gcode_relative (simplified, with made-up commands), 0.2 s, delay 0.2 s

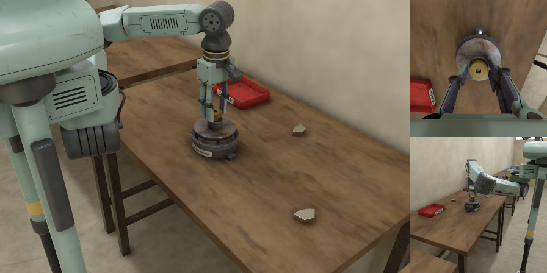R 577 35 878, 0 0 -100, -100 -5 0, 43. Base. Camera 6 -694 1404, 50 67 -55, 81 -59 0

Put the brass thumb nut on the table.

G91 G1 X0.0 Y0.0 Z0.0 A0.0 B0.0 C-0.2 S0.0
